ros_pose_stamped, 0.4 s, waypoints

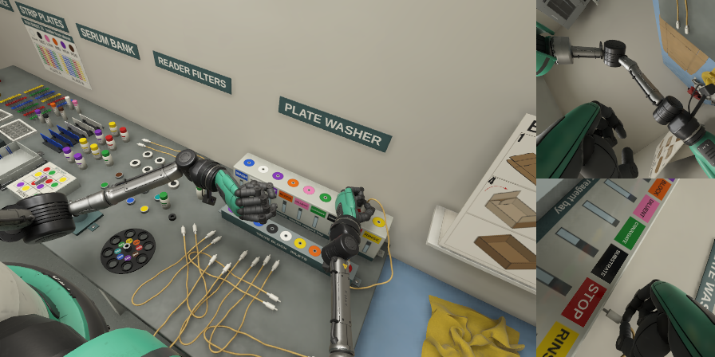R 682 -304 164, 84 -52 -15, 52 85 -1, 0, tips 17 38 107, 19 53 109, 7 45 63, -10 43 55, -22 42 51. L 461 -141 279, 54 -84 10, 84 54 0, 6, tips 17 -32 106, 18 -62 108, 6 -44 74, -10 -40 66, -21 -39 59. Base. Camera 77 -306 754, 63 32 -70, 51 -86 7
right_pose: {position: {x: 0.6816, y: -0.3035, z: 0.1644}, orientation: {x: 0.201, y: 0.732, z: -0.181, w: 0.626}}
right_gripper: {position: 0.0000}
right_thumb: {thumb_x: 0.0173, thumb_y: 0.0381, thumb_z: 0.1070}
right_index: {index_x: 0.0188, index_y: 0.0526, index_z: 0.1088}
right_middle: {middle_x: 0.0066, middle_y: 0.0452, middle_z: 0.0626}
right_ring: {ring_x: -0.0099, ring_y: 0.0429, ring_z: 0.0553}
right_little: {little_x: -0.0225, little_y: 0.0418, little_z: 0.0508}
left_pose: {position: {x: 0.4611, y: -0.1414, z: 0.2792}, orientation: {x: 0.320, y: 0.590, z: -0.355, w: 0.650}}
left_gripper: {position: 0.0059}
left_thumb: {thumb_x: 0.0175, thumb_y: -0.0318, thumb_z: 0.1061}
left_index: {index_x: 0.0179, index_y: -0.0618, index_z: 0.1076}
left_middle: {middle_x: 0.0063, middle_y: -0.0436, middle_z: 0.0741}
left_ring: {ring_x: -0.0098, ring_y: -0.0399, ring_z: 0.0663}
left_little: {little_x: -0.0215, little_y: -0.0387, little_z: 0.0594}
base: {forward: 0.0000, left: 0.0000, turn_left: 0.000}

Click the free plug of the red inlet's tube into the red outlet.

right_pose: {position: {x: 0.6810, y: -0.3030, z: 0.1557}, orientation: {x: 0.198, y: 0.730, z: -0.182, w: 0.628}}
right_thumb: {thumb_x: 0.0186, thumb_y: 0.0483, thumb_z: 0.1016}
right_index: {index_x: 0.0211, index_y: 0.0426, index_z: 0.1019}
right_middle: {middle_x: 0.0065, middle_y: 0.0452, middle_z: 0.0619}
right_ring: {ring_x: -0.0102, ring_y: 0.0426, ring_z: 0.0557}
right_little: {little_x: -0.0222, little_y: 0.0418, little_z: 0.0511}
left_pose: {position: {x: 0.4611, y: -0.1415, z: 0.2790}, orientation: {x: 0.320, y: 0.590, z: -0.355, w: 0.650}}
left_thumb: {thumb_x: 0.0175, thumb_y: -0.0317, thumb_z: 0.1062}
left_index: {index_x: 0.0182, index_y: -0.0620, index_z: 0.1075}
left_middle: {middle_x: 0.0057, middle_y: -0.0436, middle_z: 0.0739}
left_ring: {ring_x: -0.0099, ring_y: -0.0395, ring_z: 0.0661}
left_little: {little_x: -0.0213, little_y: -0.0386, little_z: 0.0594}
base: {forward: 0.0001, left: -0.0001, turn_left: 0.000}
